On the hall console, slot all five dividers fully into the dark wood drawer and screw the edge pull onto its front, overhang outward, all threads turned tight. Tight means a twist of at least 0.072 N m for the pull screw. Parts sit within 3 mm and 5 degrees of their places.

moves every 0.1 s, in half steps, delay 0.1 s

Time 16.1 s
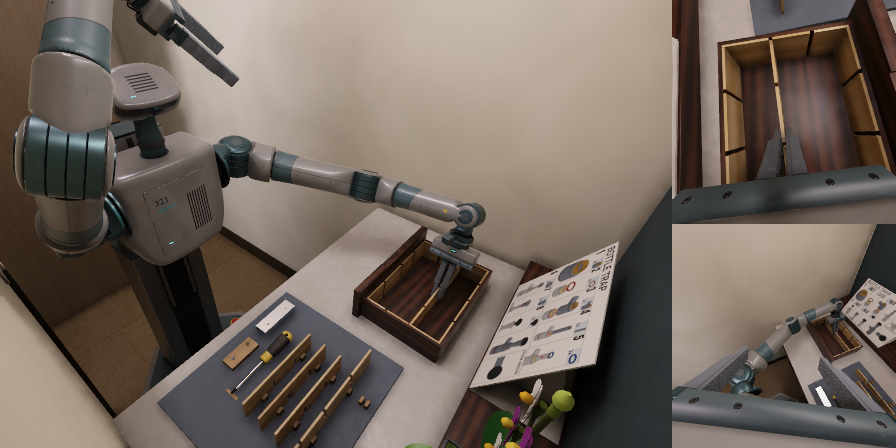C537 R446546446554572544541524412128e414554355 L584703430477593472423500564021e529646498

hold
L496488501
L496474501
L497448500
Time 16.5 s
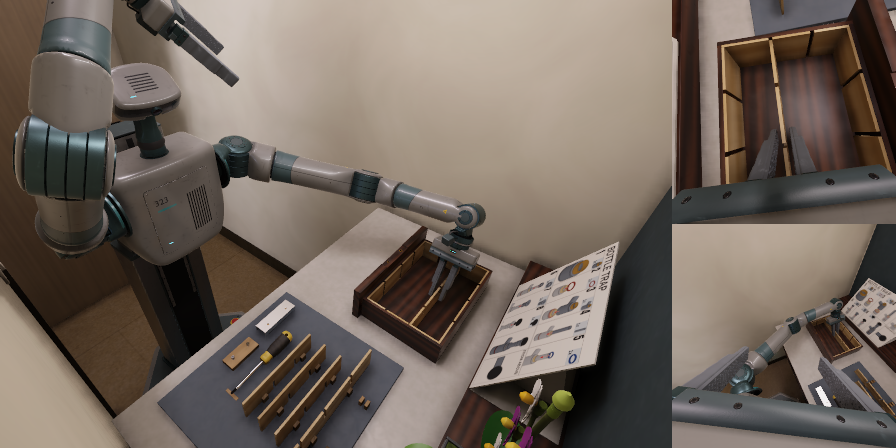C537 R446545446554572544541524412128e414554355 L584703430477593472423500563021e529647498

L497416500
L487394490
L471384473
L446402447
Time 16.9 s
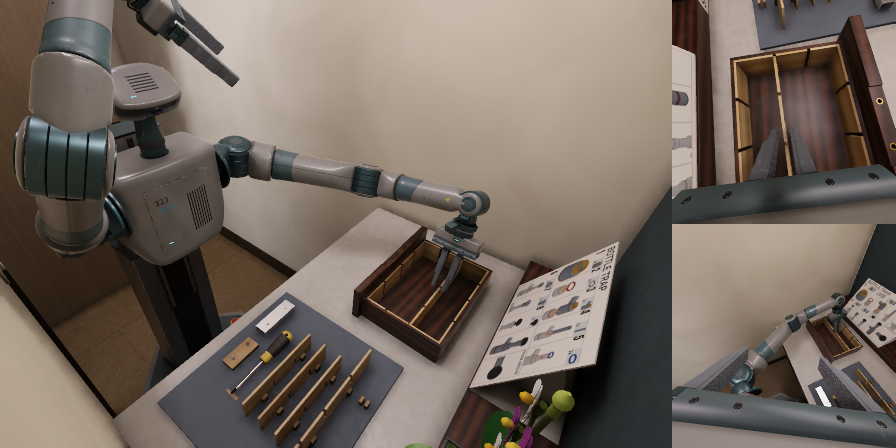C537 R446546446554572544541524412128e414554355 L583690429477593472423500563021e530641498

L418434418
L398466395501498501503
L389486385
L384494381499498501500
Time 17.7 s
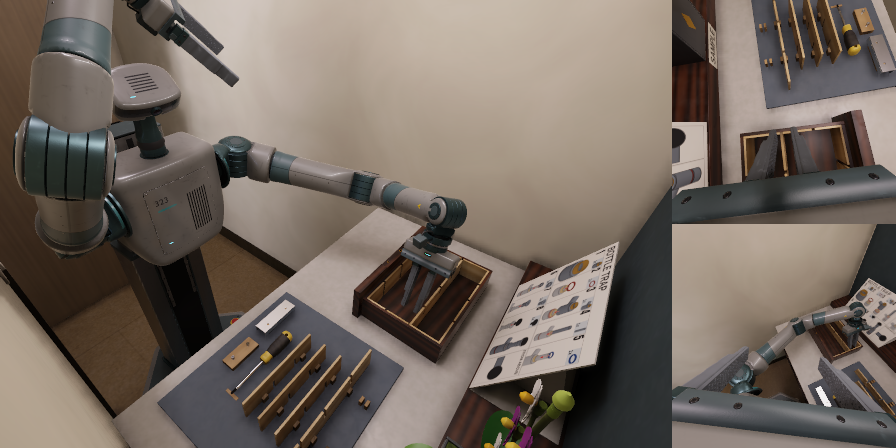C537 R446546446554572544541524412128e414554355 L553679397478593472422500562024e529642488

L384498381
L384498381500498500500
L384498381
L384498381
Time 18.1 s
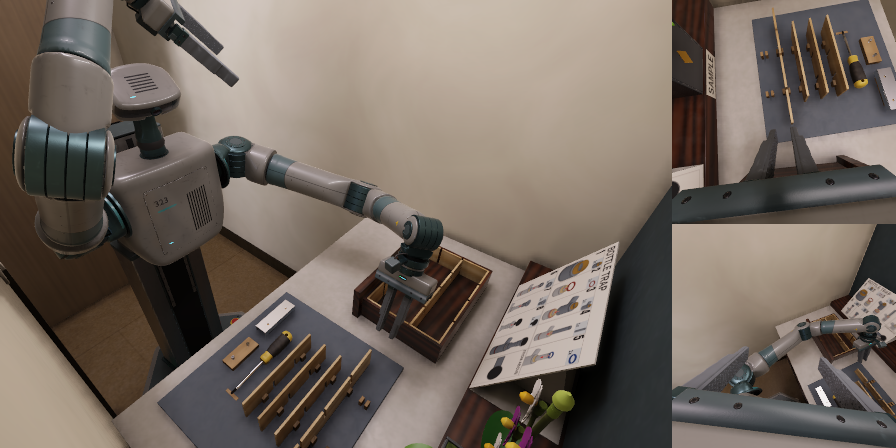C537 R446546446554572544541524412128e414554355 L535680377478593472421500561024e525644475

L384498381499498501500
L384498381
L386500382497498500500e445498392
L397512394499498499500e443504404
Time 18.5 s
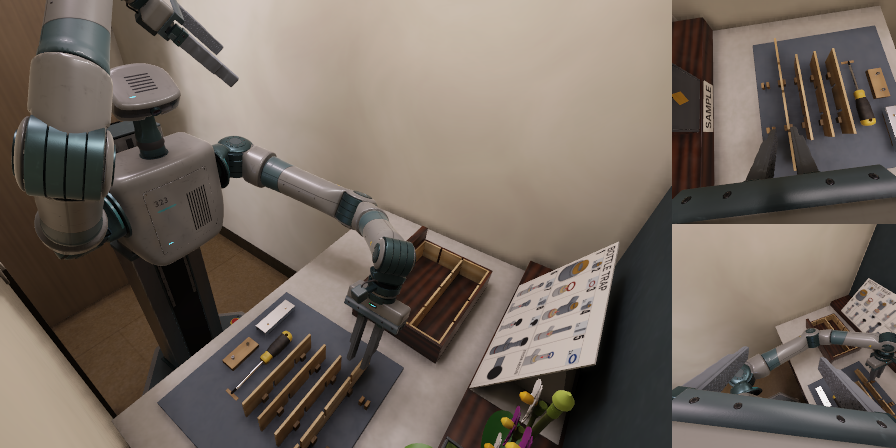C537 R446545446554572544541524412128e414554355 L516680358478593472421499561024e519644458

L416536414e449518424
L443552444e461530451
L468556470
L486542488
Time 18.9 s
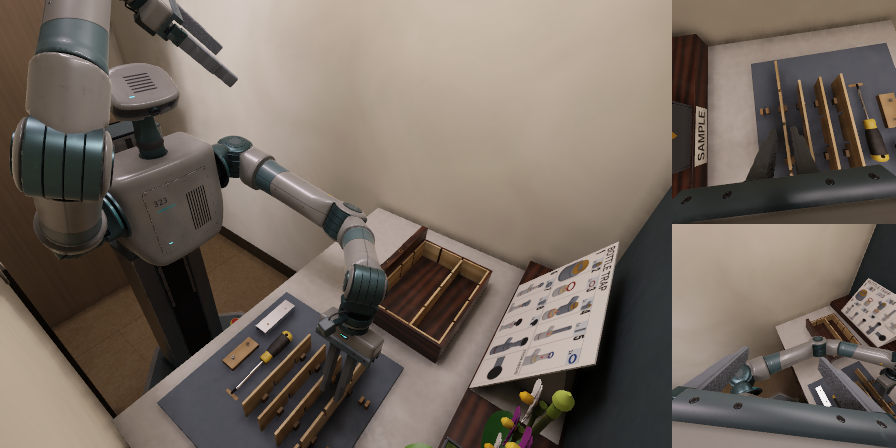C537 R445545445554572544541524412128e414554355 L504686344478593472420500560024e511645445

hold
hold
hold
hold
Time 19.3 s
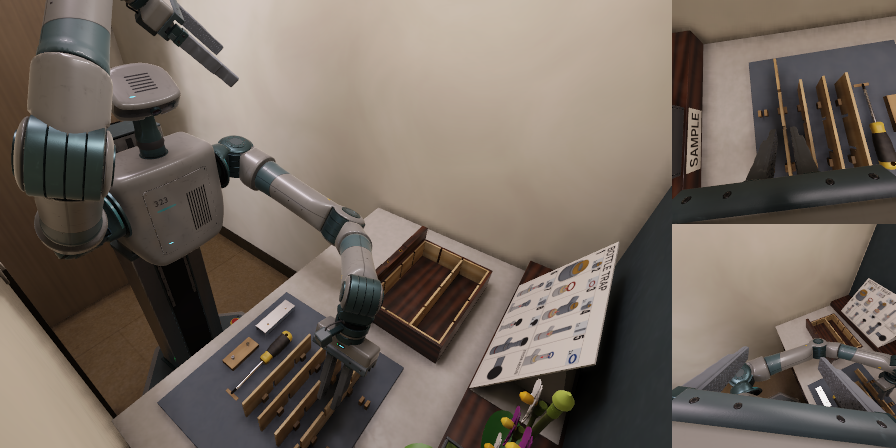C537 R446545446554572544541524412128e414554355 L503690343478593471420500560024e510649444

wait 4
L500500506
hold
hold
L500498503
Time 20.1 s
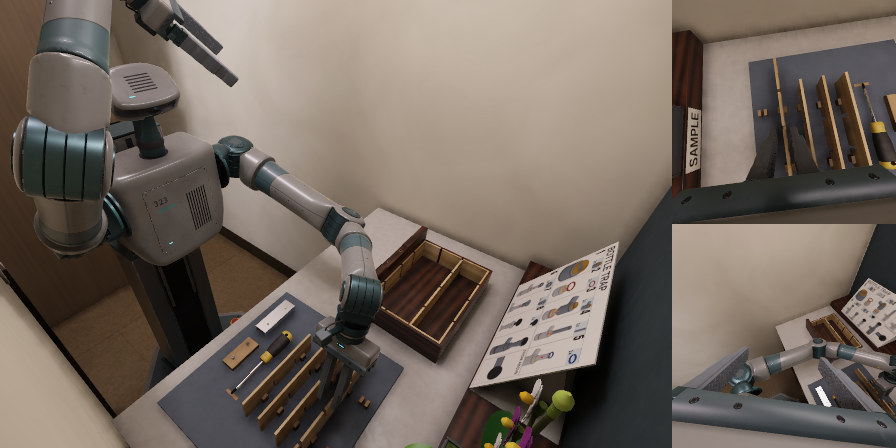C537 R446545446554572544541524412128e414554355 L503690343478593471420500560024e510649445

hold
hold
L499508501
L500524503
L499544504
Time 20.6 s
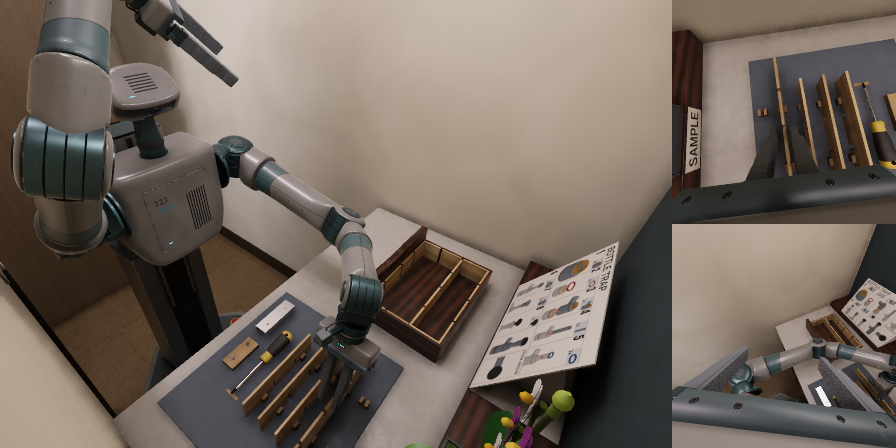C537 R446545446554572544541524412128e414554355 L503691343478593471420500560024e510649445

L499558504
L499556501
L499548501
L499530501
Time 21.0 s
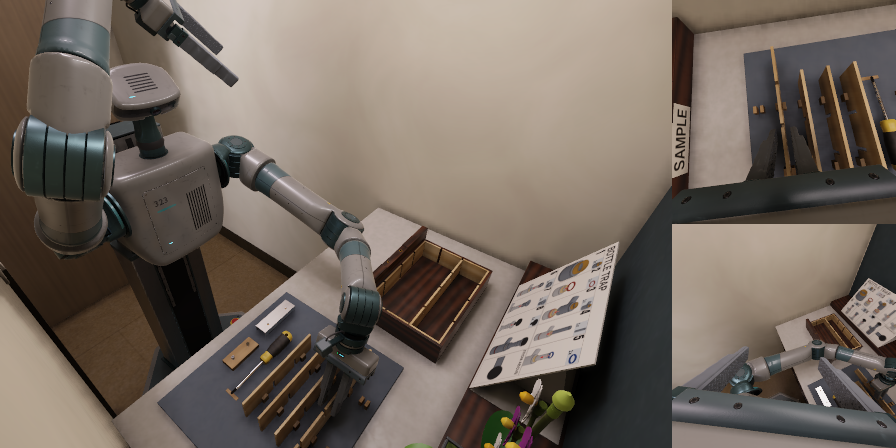C537 R446545446554572544541524412128e414554355 L503700344478593471420500560024e509653446

L499514501500500500475
hold
hold
hold
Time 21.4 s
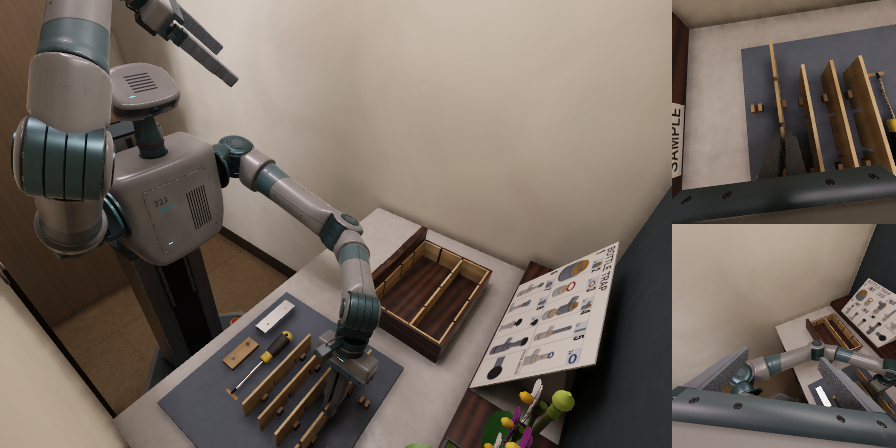C537 R446545446554572544541524412128e414554355 L503702344478593471420500560005e509655446

L499496501
L499486501
L499468501
L499440501
L499412501
L499386504
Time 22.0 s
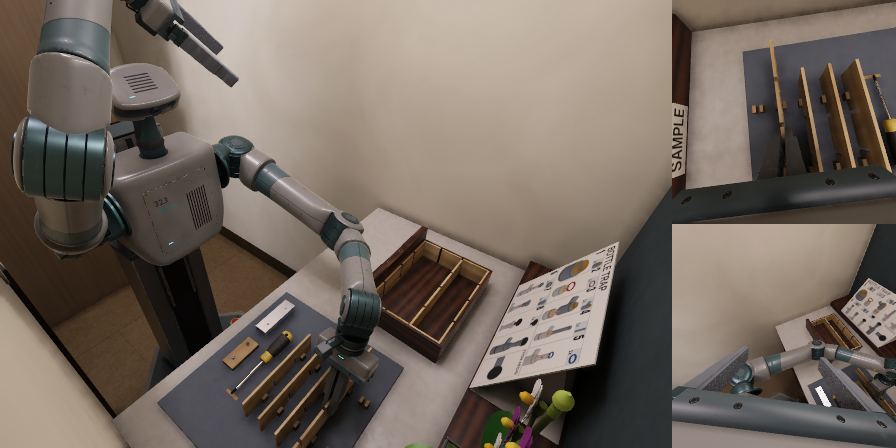C537 R446546446554572544541524412128e414554355 L503699343478593471420500560005e509653446

L501374507500498500500
L508376520500488500500
L519392534500474500500
L533422554500452500500e535482550
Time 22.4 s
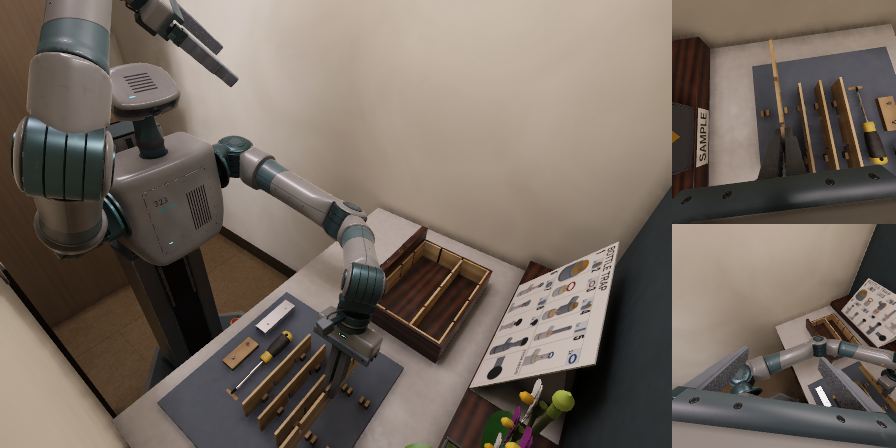C537 R446545446554572544541524412128e414554355 L504680344479593471419500559005e511643445

L546454570500436500500
L555478583500424500500
L559490590499418501500
L559496593499416501500
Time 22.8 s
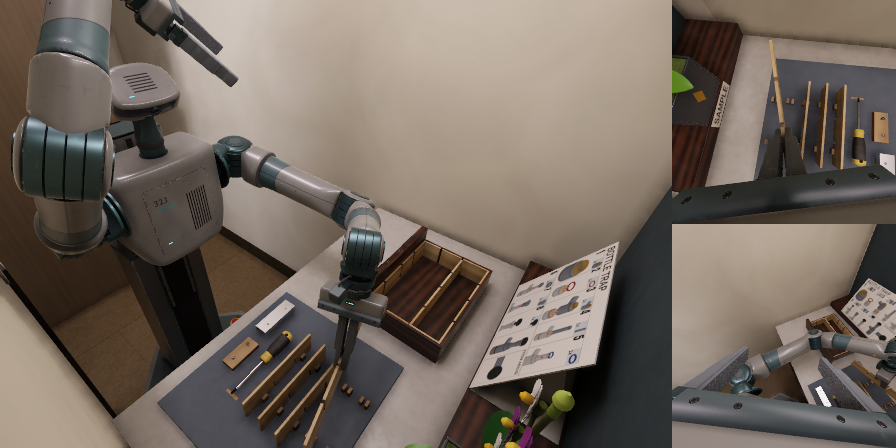C537 R446545446554572544541524412128e414554355 L510671354489593466405500531005e518641455

L558498594500416500500
L558498594501418501500
L559498593501416501500
L561498594501416501500e523488567
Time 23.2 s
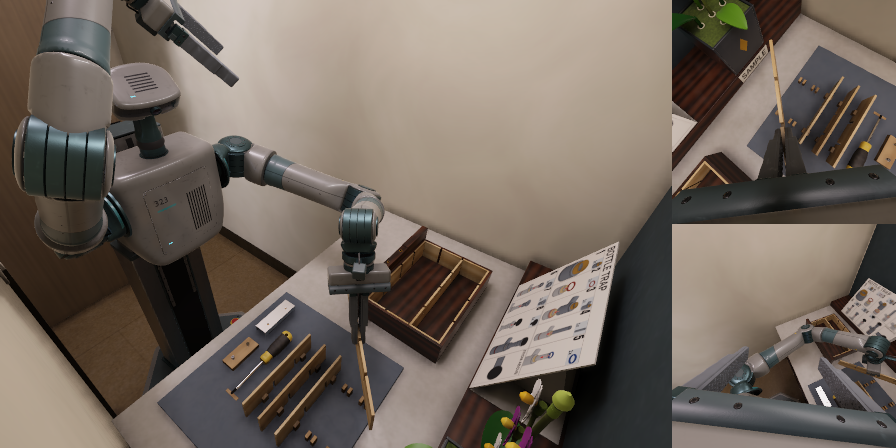C537 R446545446554572544541524412128e414554355 L520670369506593464401500484005e524644469

L561498594500416500500e522480565
L561496594501416499500e523458567
L559498593500416500500e520448561
L559496593500416500500e518444558
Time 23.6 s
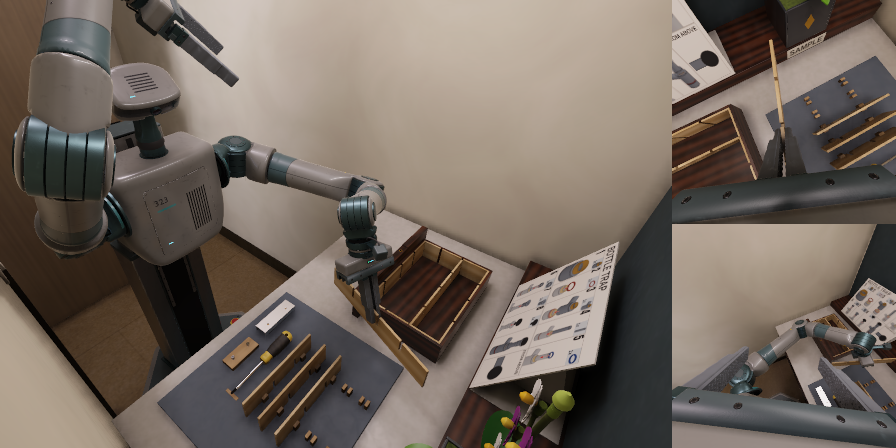C537 R446545446554572544541524412128e414554355 L531671384521593471419500441005e527641481

L559498593500416500500e515436555
L561498594500416500500e512434553
L561496594500416500500e508424548
L561496594501416501500e505430545
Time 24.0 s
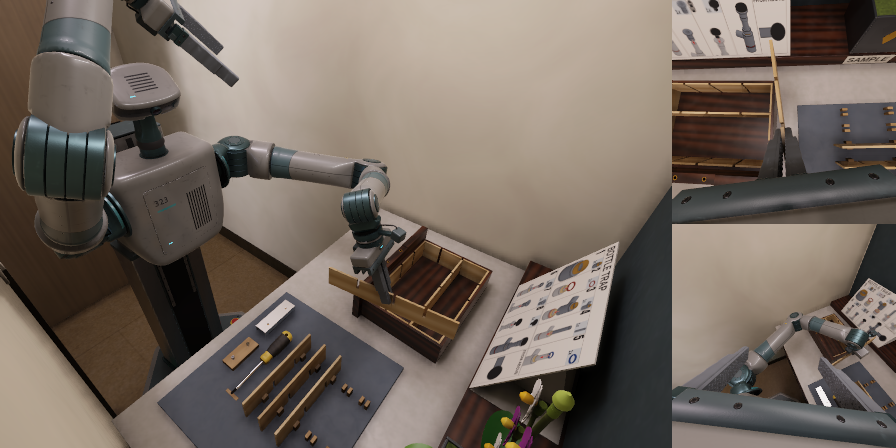C537 R446546446554572544541524412128e414554355 L541671399532593483455500411005e530631491

L559496593500416500500e502432540
L559498593500416500500e500438531
L559496593501416499500e498446527
L559496593501416501500e497450525
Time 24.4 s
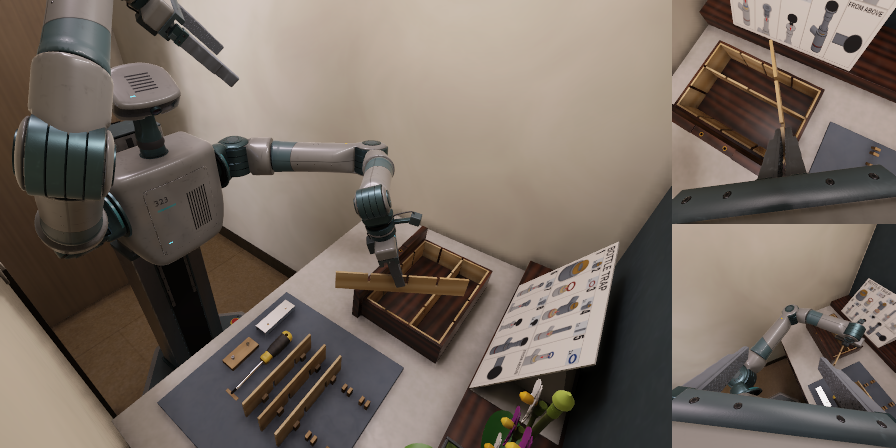C537 R446545446554572544541524412128e414554355 L551671414536593500501500400005e531620498

L559496593501416501500e497462523
L559496593499416501500e495460524
L558496591499418501500e495466521
L550500580499426501500e497480517
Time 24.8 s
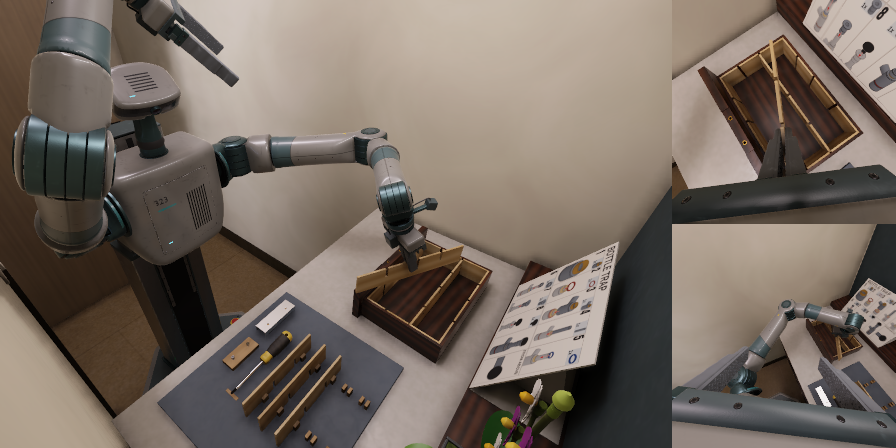C537 R446546446554572544541524412128e414554355 L561671429531594516546500411005e530613503

L540508567499436501500e500498508
L526520544500458500500
L515528524500478500500
L504524510
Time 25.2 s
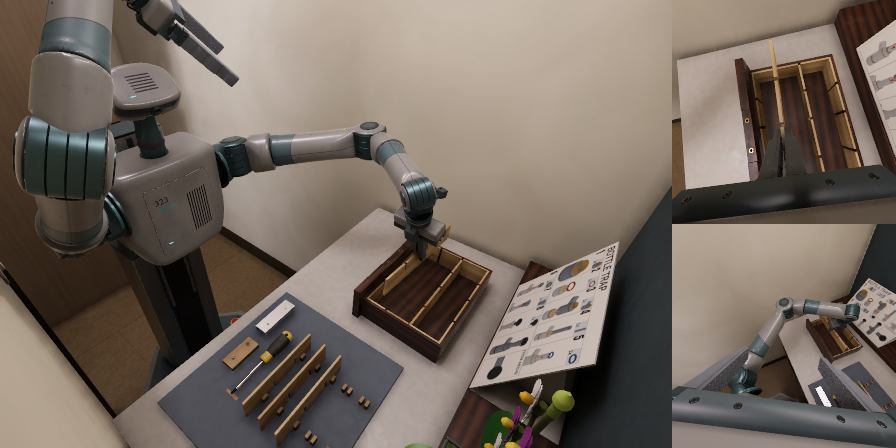C537 R446546446554572544541524412128e414554355 L568672441522594525576500435005e530611506

hold
hold
hold
hold
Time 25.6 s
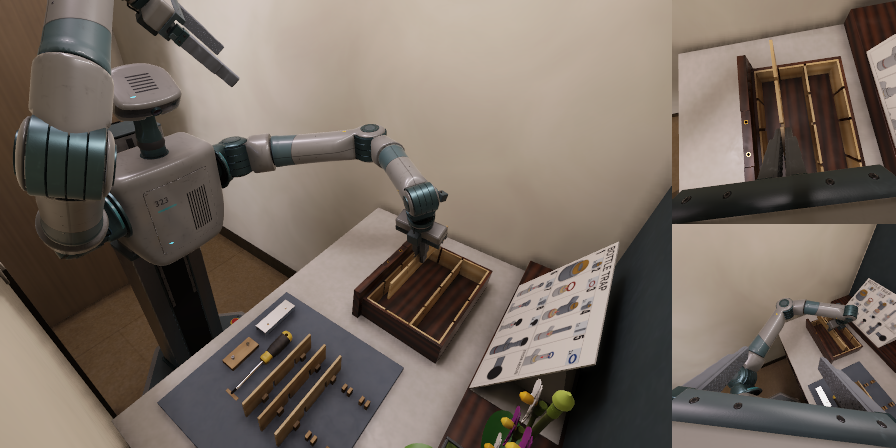C537 R446545446554572544541524412128e414554355 L569676442521594526578500437005e530612506

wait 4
L496496499
L494496497
hold
hold
hold
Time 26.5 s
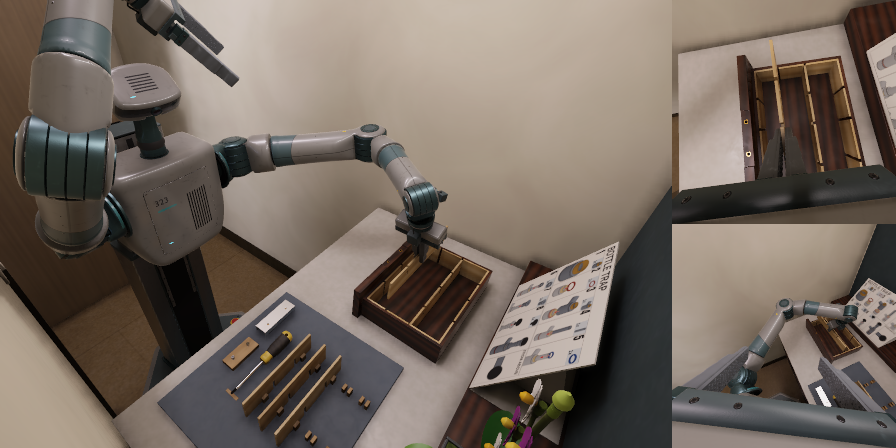C537 R446546446554572544541524412128e414554355 L569676442521594526578500437005e530613506

L497496500
hold
L499500499
L500510500
L499522501
L499536501
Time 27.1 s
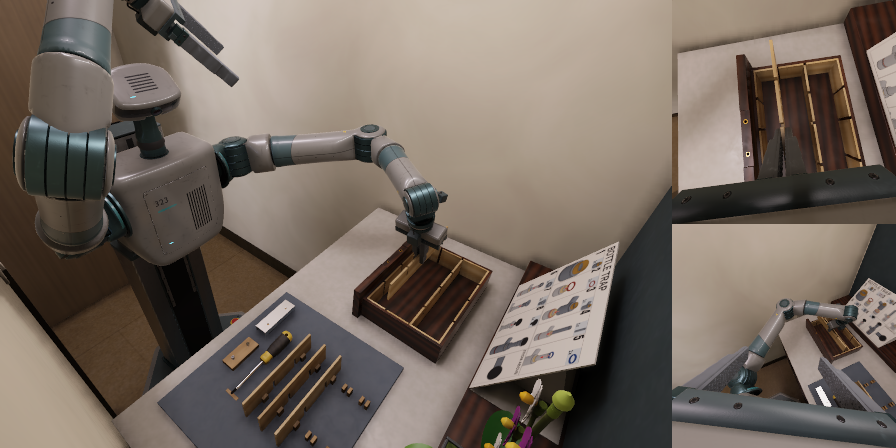C537 R446545446554572544541524412128e414554355 L569676442521594526578500437005e530613506

L499542501
L497540500
L497528500
L497518500
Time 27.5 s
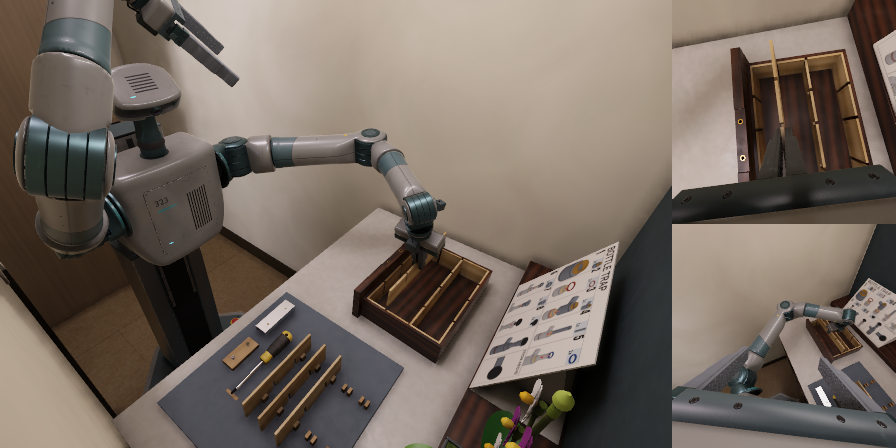C537 R446546446554572544541524412128e414554355 L570683442521594526578500437005e531616506

L497510500
L499504499
L500500497499502499500
hold
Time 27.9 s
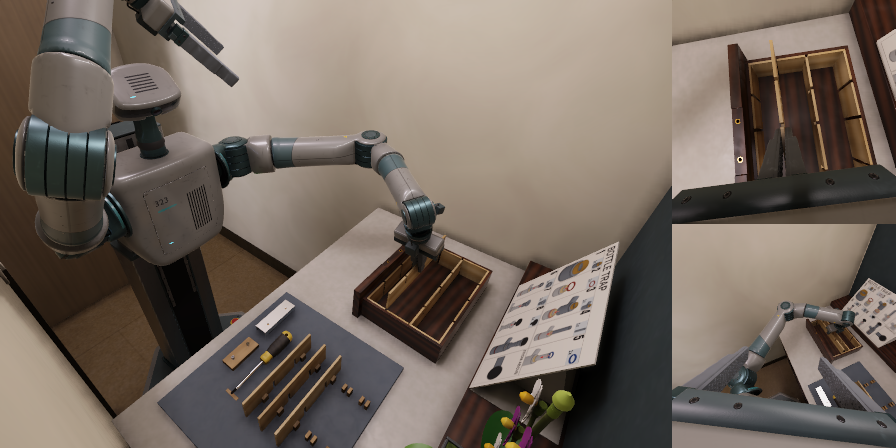C537 R446546446554572544541524412128e414554355 L570685442521594526578500437005e531618506

L500500497500502500500
L499504501
L500508503501500499500
L499508504
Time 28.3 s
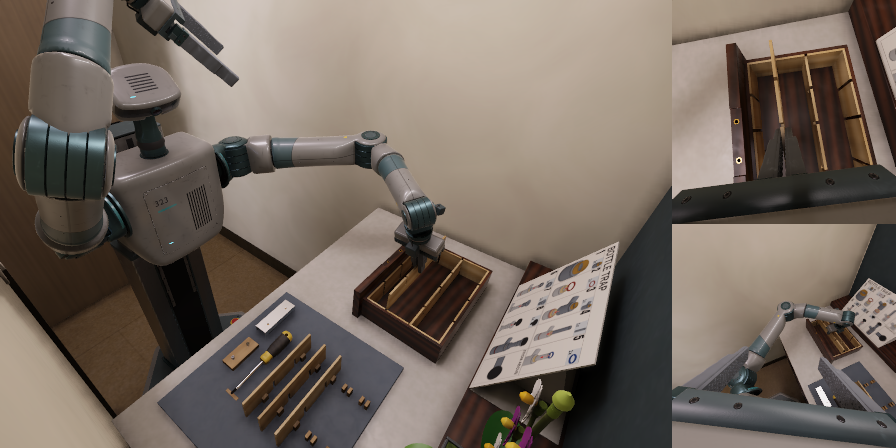C537 R446545446554572544541524412128e414554355 L570686442521594526577500437005e531618506

L497506503503500497500
L496502504501502499500
L494502503
L493500504501504499500
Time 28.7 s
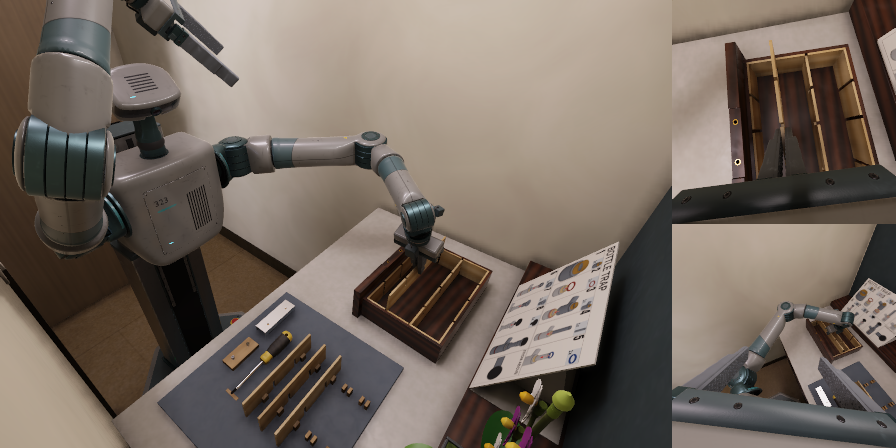C537 R446545446554572544541524412128e414554355 L570687442522594526577500436005e531618506

L494502503
L497502500501500499500
L496506499
L497508497503500497500
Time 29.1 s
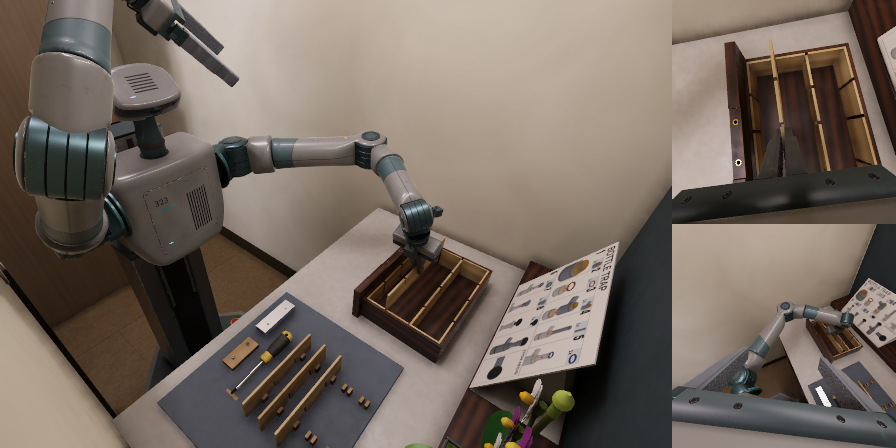C537 R446546446554572544541524412128e414554355 L570688443523594526577500436005e531619507

L496508496
L497504497501500499500
hold
hold
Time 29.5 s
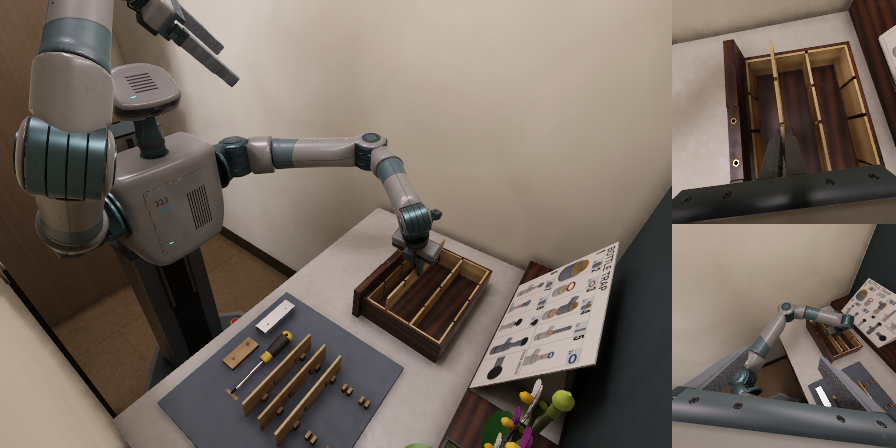C537 R446546446554572544541524412128e414554355 L570690442523593527577500436005e531620506

hold
L496510499
L496526499
L497542500
L497550500
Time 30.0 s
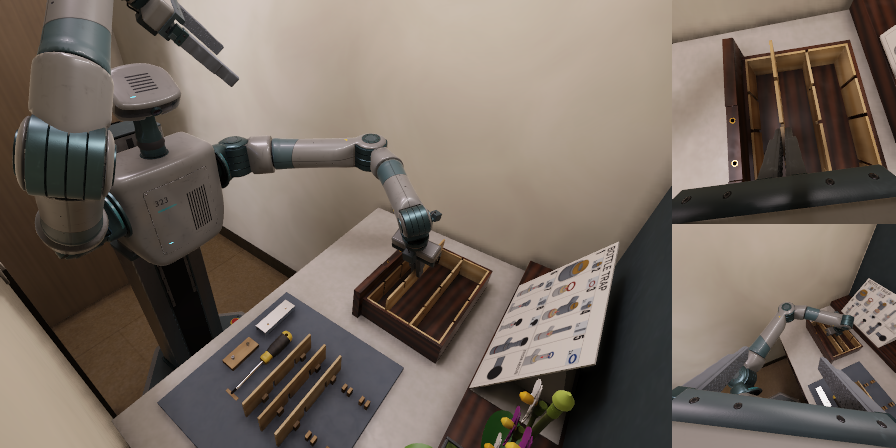C537 R446545446554572544541524412128e414554355 L569691442523593528577500436005e531620505

L497550500
L497544500
L497532500
L496524499
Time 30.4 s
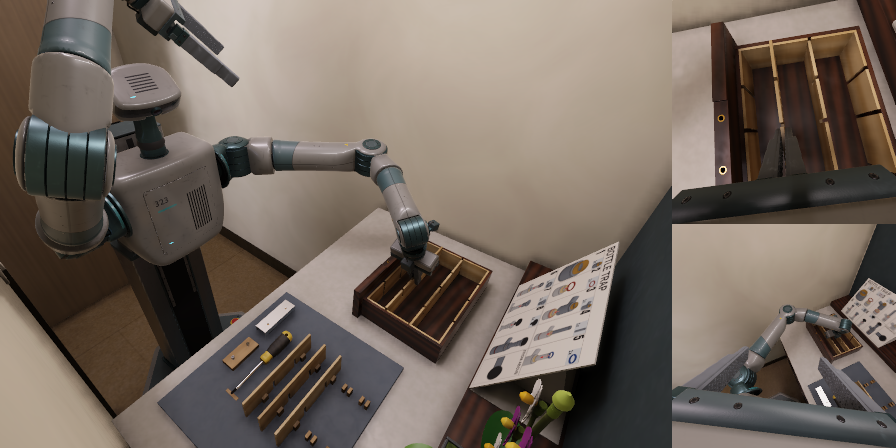C537 R446546446554572544541524412128e414554355 L570700442523593528577500436005e531625505

hold
hold
L497500500
hold
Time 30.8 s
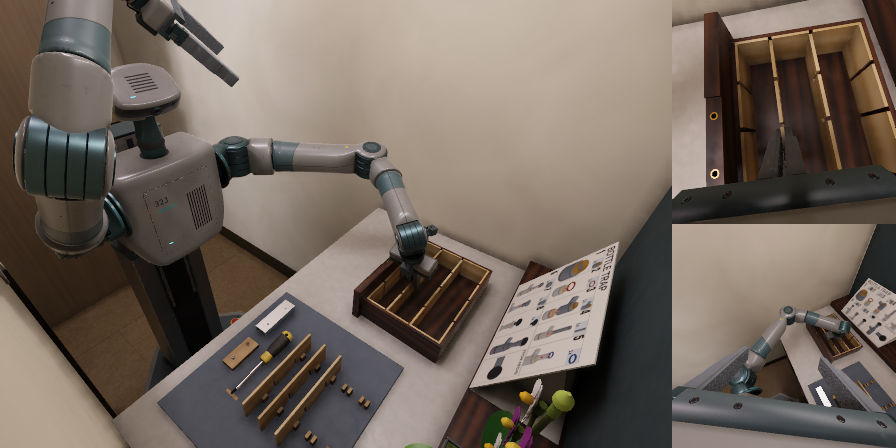C537 R446545446554572544541524412128e414554355 L569703442524593528577500436005e531626505

hold
L497500500500500500517
hold
hold
hold
